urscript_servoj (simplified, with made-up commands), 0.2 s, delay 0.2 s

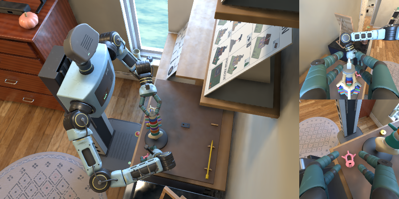R joints 45 50 -56 93 95 -106 -26, 366 -223 879, -53 26 -81, 42 91 0, 44, tips 19 -31 131, 19 30 131, -19 30 131, -19 -29 131. L joints 23 6 -35 139 38 -83 89, 371 -85 1121, 37 -84 -40, -91 -41 0, 26, tips 19 21 131, 19 -21 131, -19 -22 131, -19 22 131. Torso joints 714. Base. Camera 589 -631 2257, -19 47 -87, 97 24 -8
right: servoj([0.7887, 0.8767, -0.9744, 1.6285, 1.6640, -1.8463, -0.4499])
right: rq_move(155)
right: set_thumb([0.019, -0.031, 0.131])
right: set_index([0.019, 0.030, 0.131])
right: set_middle([-0.019, 0.030, 0.131])
right: set_ring([-0.019, -0.029, 0.131])
left: servoj([0.3950, 0.1073, -0.6122, 2.4343, 0.6690, -1.4552, 1.5558])
left: rq_move(195)
left: set_thumb([0.019, 0.021, 0.131])
left: set_index([0.019, -0.021, 0.131])
left: set_middle([-0.019, -0.022, 0.131])
left: set_ring([-0.019, 0.022, 0.131])
set_torso([0.714])
set_base([0.000, 0.000, 0.0000])

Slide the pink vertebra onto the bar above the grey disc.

right: servoj([0.7789, 0.8026, -1.0467, 1.5784, 1.5597, -1.8526, -0.5966])
right: rq_move(150)
right: set_index([0.019, 0.031, 0.131])
right: set_middle([-0.019, 0.031, 0.131])
right: set_ring([-0.019, -0.031, 0.131])
left: set_thumb([0.019, 0.020, 0.130])
left: set_middle([-0.019, 0.007, 0.119])
left: set_ring([-0.019, -0.006, 0.119])
set_base([0.000, 0.000, -0.0002])
